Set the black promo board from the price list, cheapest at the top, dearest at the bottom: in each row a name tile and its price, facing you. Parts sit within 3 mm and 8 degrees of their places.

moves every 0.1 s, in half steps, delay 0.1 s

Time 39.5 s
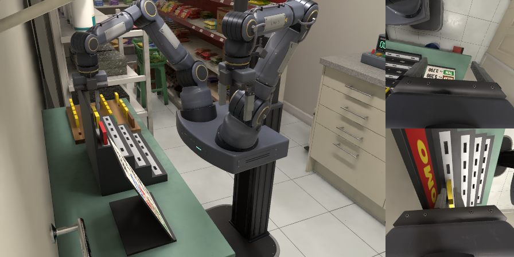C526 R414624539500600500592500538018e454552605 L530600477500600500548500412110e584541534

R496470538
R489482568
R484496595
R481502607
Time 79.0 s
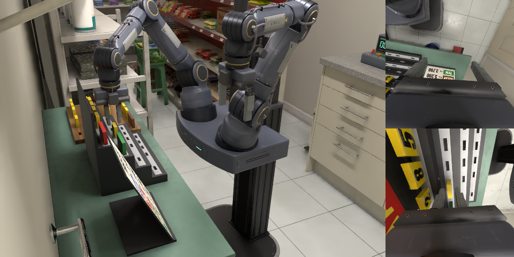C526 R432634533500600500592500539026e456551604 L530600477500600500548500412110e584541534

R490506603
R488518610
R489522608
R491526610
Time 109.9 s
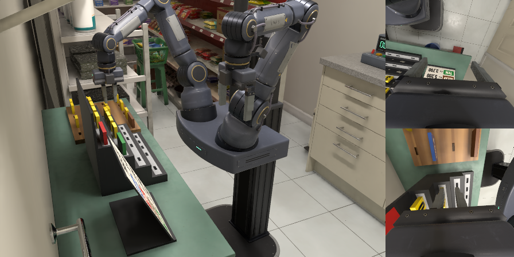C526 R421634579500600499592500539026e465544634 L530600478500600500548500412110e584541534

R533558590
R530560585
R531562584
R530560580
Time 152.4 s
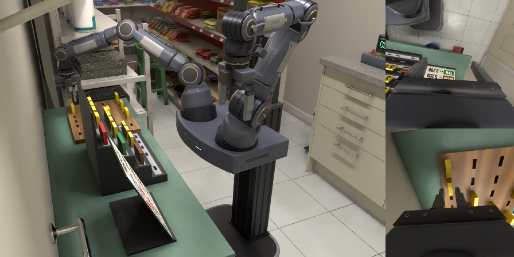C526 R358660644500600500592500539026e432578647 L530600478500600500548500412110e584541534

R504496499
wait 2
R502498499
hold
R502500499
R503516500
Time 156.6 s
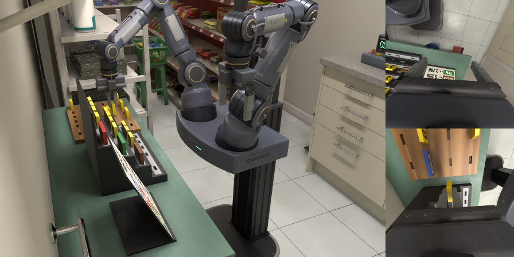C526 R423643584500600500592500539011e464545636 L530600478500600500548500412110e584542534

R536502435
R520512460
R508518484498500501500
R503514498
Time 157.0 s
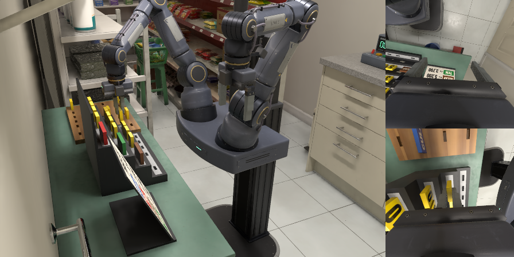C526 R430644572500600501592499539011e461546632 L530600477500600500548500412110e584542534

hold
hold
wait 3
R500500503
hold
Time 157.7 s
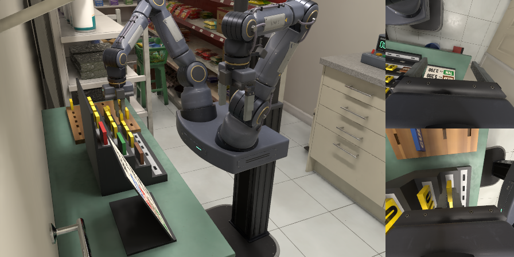C526 R430646572500600500592500539011e460546631 L530600478500600500548500412110e584542534

hold
hold
R501508502
R503518500
R503522500
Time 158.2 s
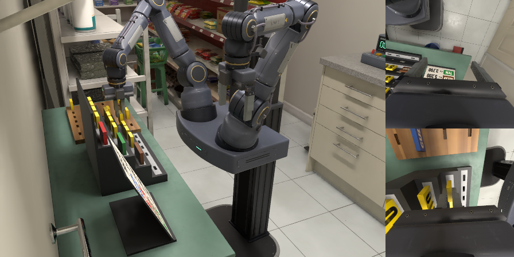C526 R430647572500600500592500539011e460546631 L530600478500600500548500412110e584542534

R501518502
R501516502
R501516502
hold
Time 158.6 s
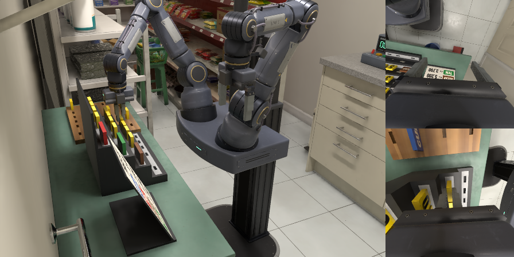C526 R430652572500600500592500539011e457548629 L530600478500600500548500412110e584542534

hold
R501500502
hold
R501500502500500500515
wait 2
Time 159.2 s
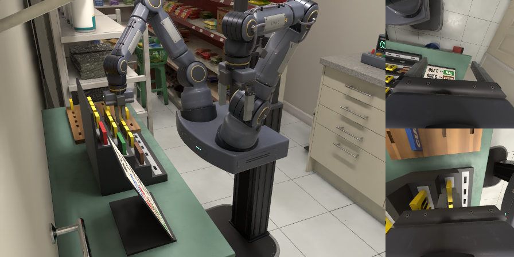C526 R430652572500600500592500539011e457548629 L530600478500600500548500412110e584542534

hold
hold
hold
R501482502
R501466504
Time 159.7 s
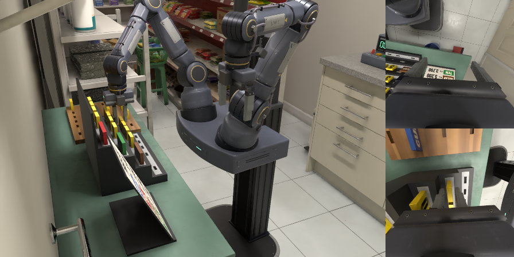C526 R430652572500600500592500539026e458548630 L530600478500600500548500412110e584542534

R495458516
R487460532
R469476556
R453496571
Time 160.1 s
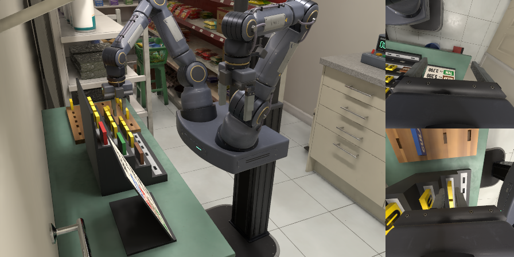C526 R428644577500600500592500539026e463545635 L530600478500600500548500412110e584542534

R436516568
R428530554
R423538544
R421540535
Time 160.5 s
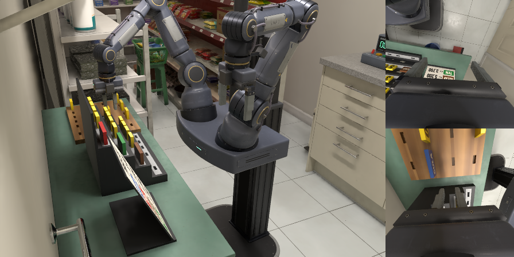C526 R415647589500600500592500539026e461547638 L530600478500600500548500412110e584542534

R429540529
R446536521
R470532513
R491526504
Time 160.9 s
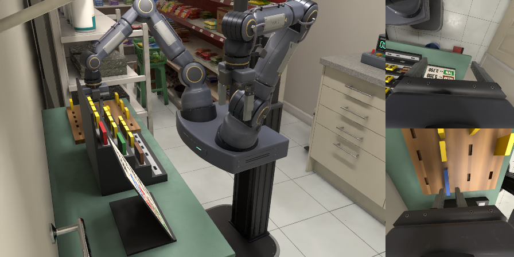C526 R400656596501600500592500539026e450554637 L530600478500600500548500412110e584542534

R501514502
hold
hold
hold
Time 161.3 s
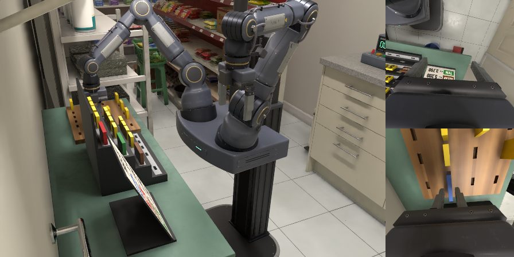C526 R398660596500600500592500539026e448556636 L530600478500600500548500412110e584542534

hold
hold
R502498499
hold
hold
R503498500
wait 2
R501514502
R501532502
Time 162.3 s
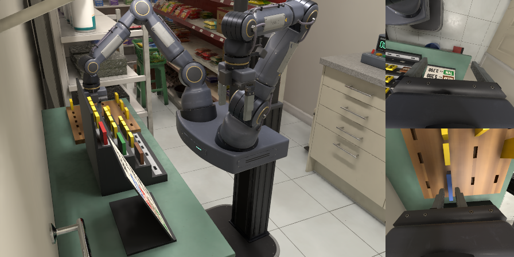C526 R398661596500600500592500539026e447556636 L530600478500600500548500412110e584542534

R503536500
R503528500
R501514502
hold
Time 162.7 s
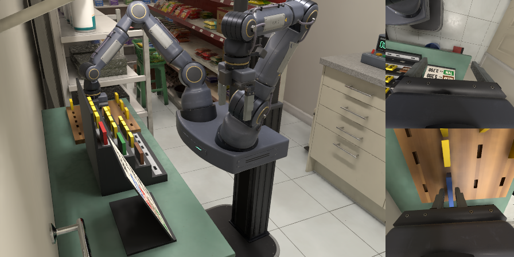C526 R398667596500600500592500539026e444559635 L530600478500600500548500412110e584542534

hold
R504498502500500500474
hold
hold
hold
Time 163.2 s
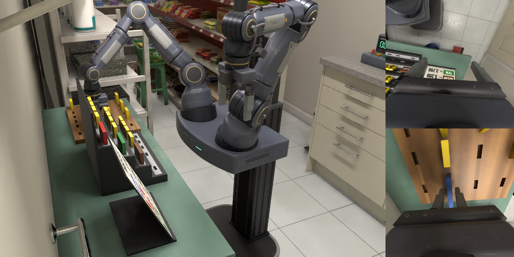C526 R398667596500600500592500539026e444558635 L530600478500600500548500412110e584542534

hold
hold
hold
hold
R500478500
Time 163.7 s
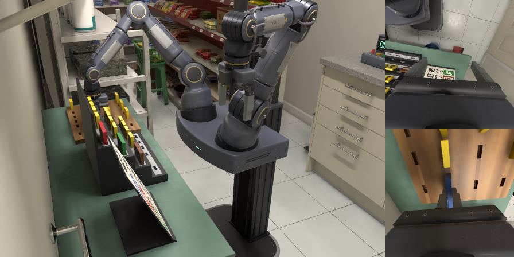C526 R398667596500600500592500539011e445558635 L530600478500600500548500412110e584542534

R500456500
R506428501
R514412499
R542426496
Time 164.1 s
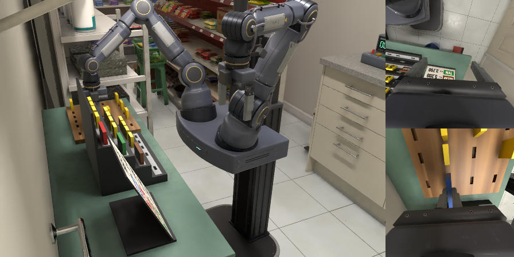C526 R400653596500600500592500539011e452553637 L530600478500600500548500412110e584542534

R572452493
R594474492
R606482487
R610488479
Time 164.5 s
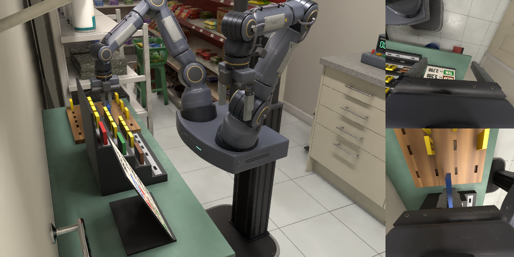C526 R418646594500600500592500539011e466545640 L530600478500600500548500412110e584542534

R604490469
R594494449
R580498430
R563502414
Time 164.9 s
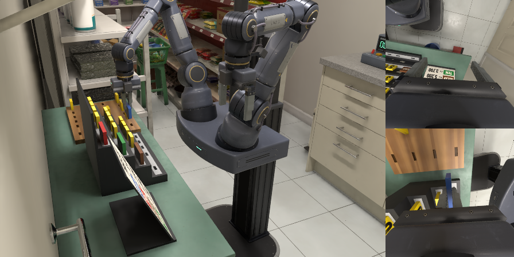C526 R437645585499600500592500539011e472542641 L530600478500600500548500412110e584542534

R552506406
R545512401
R542514400
R543516397
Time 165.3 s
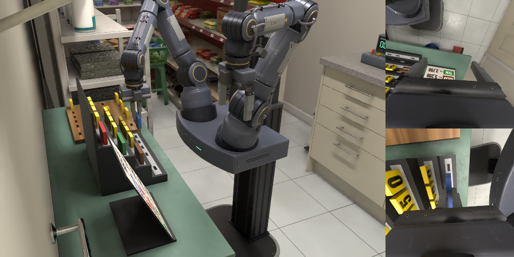C526 R449647561500600501592500539011e462545625 L530600478500600500548500412110e584542534

R544516399
R545516401e472526411
R544516402
R542516403
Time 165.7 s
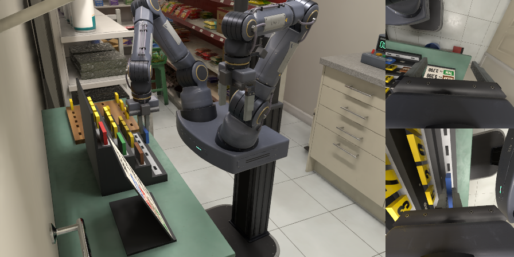C526 R458650542500600501592500539011e457549610 L530600477500600500548500412110e584542534

R542516403
R538516411
R533516427
R519520458
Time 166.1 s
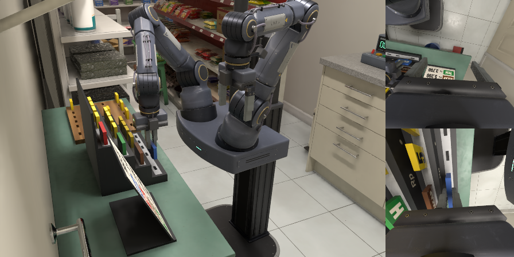C526 R466654521500600501592500539011e456556590 L530600477500600500548500412110e584541534

R508524487
R502514499
hold
R500498503
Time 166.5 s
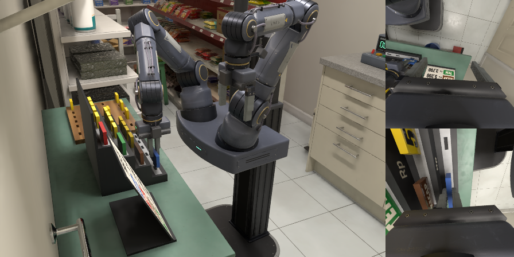C526 R468658517500600500592500539011e457559583 L530600477500600500548500412110e584541534

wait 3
R501498504
R499498506
hold
hold
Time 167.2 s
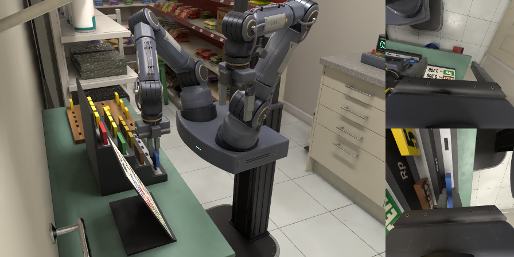C526 R468658518500600500592500539011e457559584 L530600477500600500548500412110e584541534

hold
R502508503
R504518505
R502520503
R501518502
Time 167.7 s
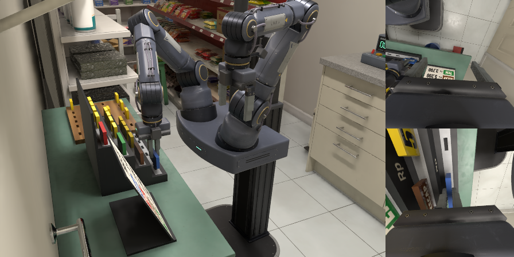C526 R468661518500600500592500539011e457560583 L530600477500600500548500412110e584541534

R501518502
R502516503
R502508503
hold
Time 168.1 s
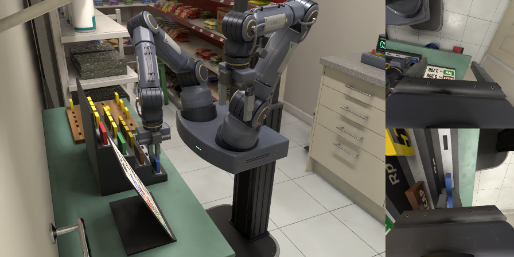C526 R468665518500600500592500539011e456561581 L530600477500600500548500412110e584541534

hold
R500500503500500500515
hold
hold
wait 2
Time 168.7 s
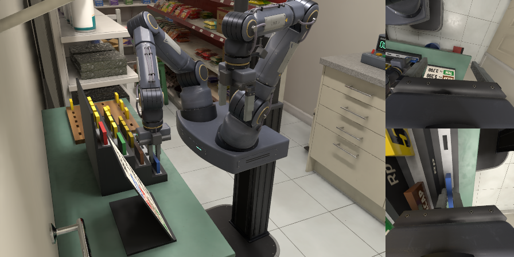C526 R468665518500600500592500539026e456561581 L530600477500600500548500412110e584541534

R501498502
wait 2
R501480502
R499462506
R494456525
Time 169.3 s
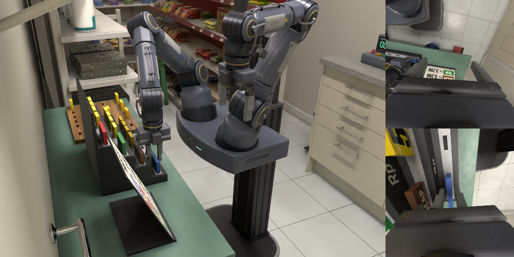C526 R468663518500600500592500539026e457561582 L530600477500600500548500412110e584541534

R483460548
R471472575
R466488594
R463496603
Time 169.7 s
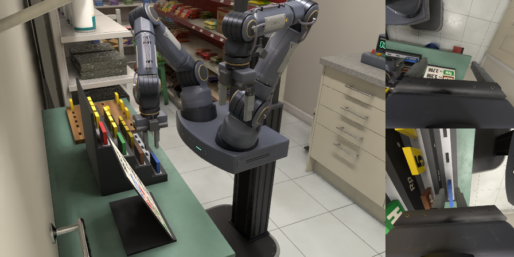C526 R464655527500600500592500539026e456555593 L530600477500600500548500412110e584541534

R461498605
R462498602
R462500602
R462500602
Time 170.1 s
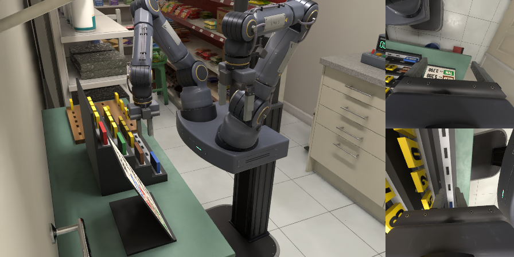C526 R454655552500600500592500539026e457548617 L530600477500600500548500412110e584541534

R463498601
R462498602
R462500599
R460500603
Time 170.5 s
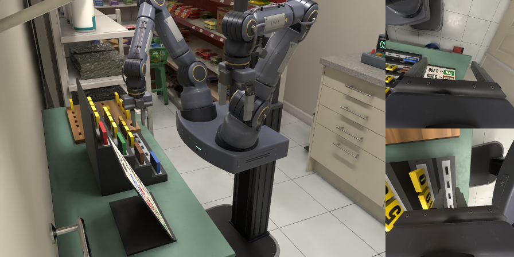C526 R447655571500600500592500539026e461545629 L530600478500600500548500412110e584541534

R462498602
R462498599
R462500602
R462500602
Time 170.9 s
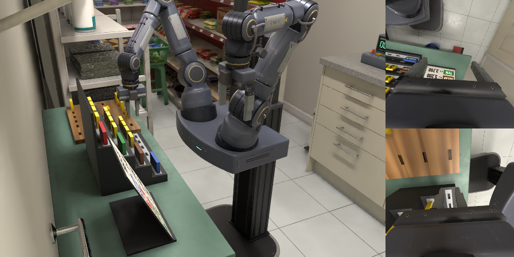C526 R437655597500600500592500539026e472543643 L530600478500600500548500412110e584541534

R462500602
R460500600
R460500600
R462500602
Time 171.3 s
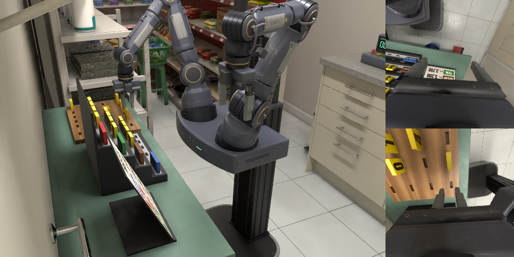C526 R429655616500600500592500539026e477542647 L530600478500600500548500412110e584541534

R460500600
R460500600
R462502599
R468504584
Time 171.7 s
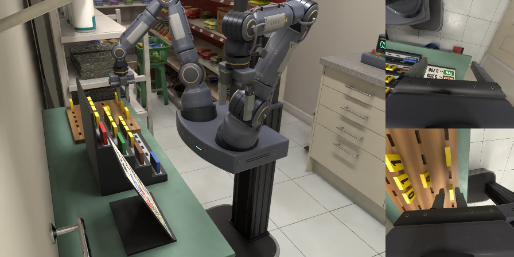C526 R420656639500600500592500539026e476543649 L530600478500600500548500412110e584541534

R475506569
R484516542
R495522516
R500514503
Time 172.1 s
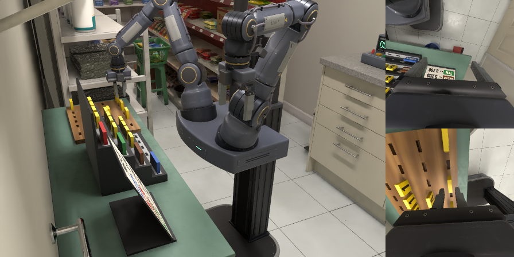C526 R415658653500600500592500539026e472545651 L530600478500600500548500412110e584541534

R502504499
hold
hold
hold
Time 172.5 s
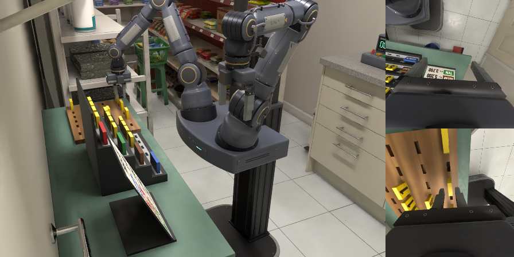C526 R415660654500600500592500539026e470546651 L530600478500600500548500412110e584541534

hold
R502498499
R502498496
hold
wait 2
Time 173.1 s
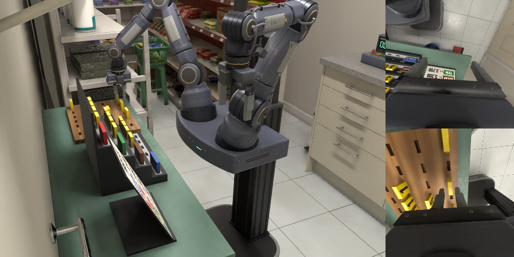C526 R415660653500600500592500539026e471546651 L530600478500600500548500412110e584541534

R501516502
R501534502
R503536500
R502526499
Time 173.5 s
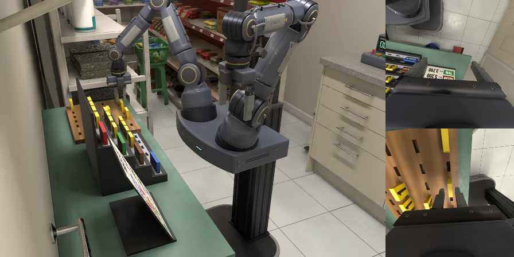C526 R415664654500600500592500539026e467548652 L530600478500600500548500412110e584541534

R502514499
hold
hold
R502500499500500500474
hold
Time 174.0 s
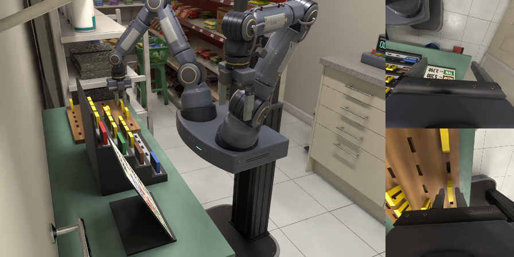C526 R415667653500600500592500539026e465549652 L530600478500600500548500412110e584541534

hold
hold
hold
hold
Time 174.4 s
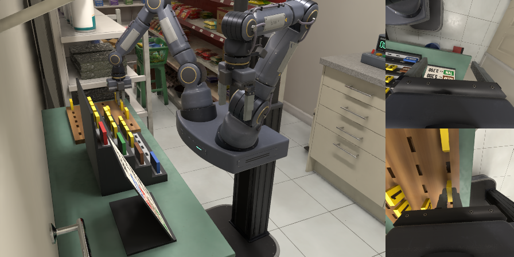C526 R415667653500600500592500539011e465549652 L530600478500600500548500412110e584541534

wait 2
R501480502
R501460502
R503432498
R506416491
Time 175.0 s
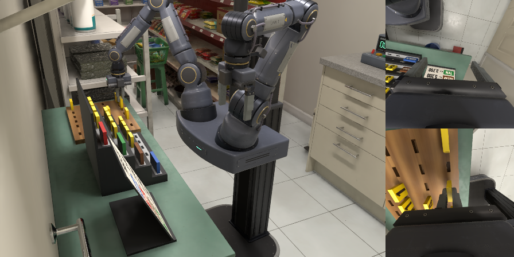C526 R415659653500600500592500539011e471546651 L530600478500600500548500412110e584541534

R513430470
R522456446
R531478421
R537494409
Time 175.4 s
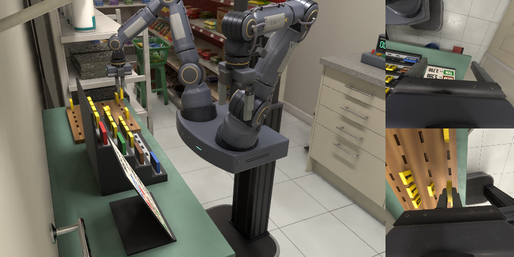C526 R419648642500600500592500539011e481542649 L530600478500600500548500412110e584541534

R538498401
R538500404
R539500403
R539500403
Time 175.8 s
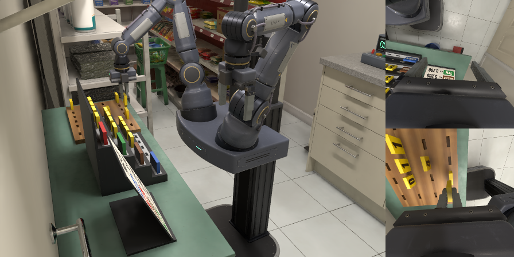C526 R427648620500600501592500539011e482541647 L530600478500600500548500412110e584541534

R538500404
R538500404
R538500401
R538500404
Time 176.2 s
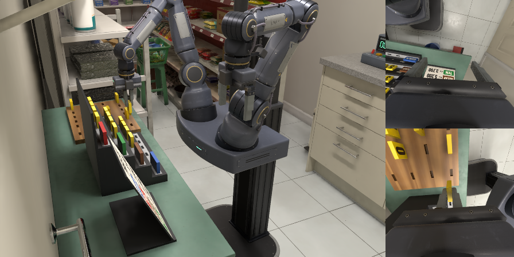C526 R435648602500600501592500539011e479541646 L530600478500600500548500412110e584541534

R538504404e449512476
R538508401
R538510404
R539512403
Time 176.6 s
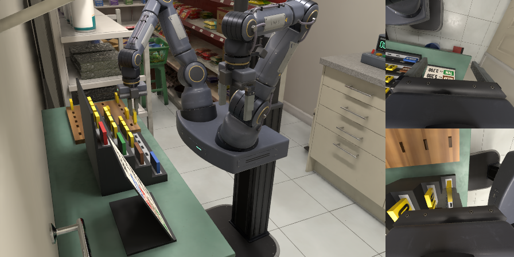C526 R443650580500600501592500539011e468544639 L530600478500600500548500412110e584542534

R538512404
R539512403
R538512404
R537512407
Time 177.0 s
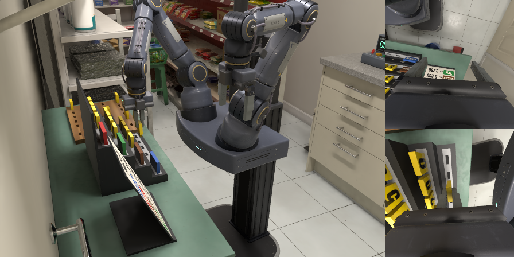C526 R451652559500600501592500539011e457548624 L530600478500600500548500412110e584542534

R533514417
R526514435
R515518464
R506522488
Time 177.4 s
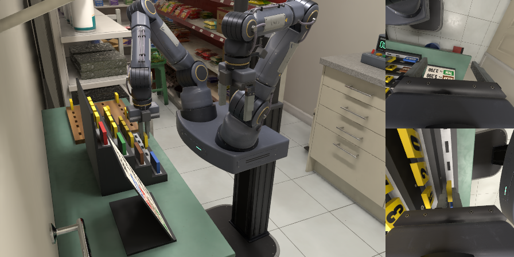C526 R457657541500600501592500539011e452553605 L530600477500600500548500412110e584542534

R501514502
hold
hold
hold
R501500502
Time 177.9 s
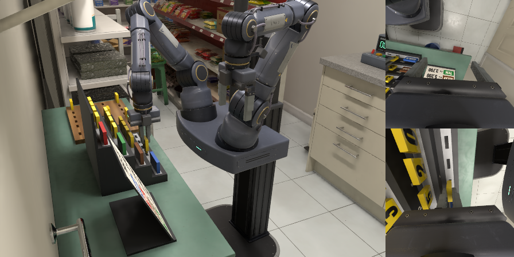C526 R457659541500600500592500539011e452554604 L530600477500600500548500412110e584542534

hold
R502508503
R502516503
R502520503
R501520502
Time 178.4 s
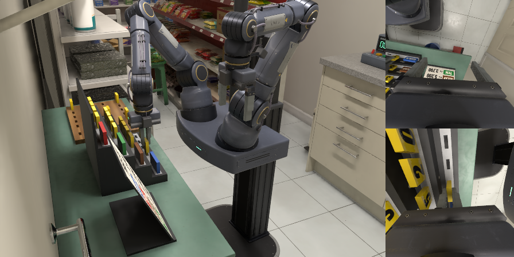C526 R458662541500600500592500539011e451555602 L530600477500600500548500412110e584542534

R501518502
R501516502
R501508502
hold
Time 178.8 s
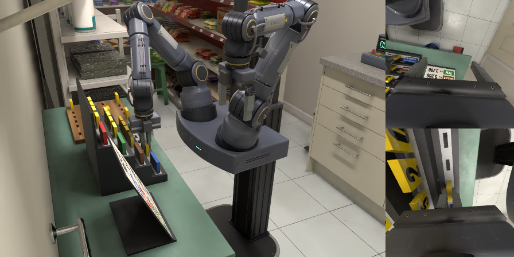C526 R458665541500600500592500539011e450556601 L530600477500600500548500412110e584542534

hold
R501502502500500500515
hold
hold
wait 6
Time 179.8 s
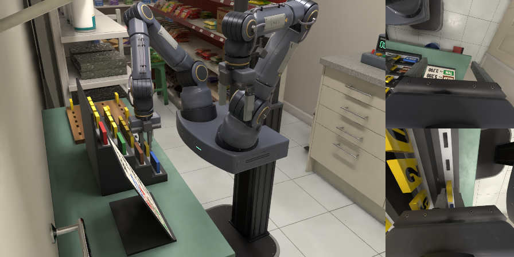C526 R458665541500600500592500539026e450556600 L530600477500600500548500412110e584542534

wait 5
R501498504
hold
hold
hold
R501480502
